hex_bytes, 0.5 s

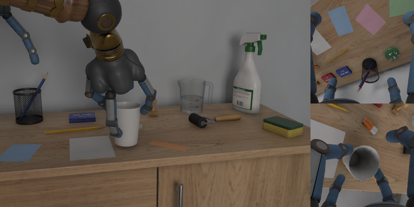R -77 226 825, 10 81 58, 99 0 -16, 68, tips 0 -39 179, 75 0 179, 0 49 183, -75 0 179. L -407 118 829, 3 100 -1, -87 2 -49, 195, tips 0 110 179, 110 0 179, 0 -110 179, -110 0 179. Camera 329, 0 26 97, 100 -1 0

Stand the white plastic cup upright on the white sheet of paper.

78056669F8117FD7E7BA58008008008008008008008008008008008007FF8067FE800800800000800800800800800800800800800800800800
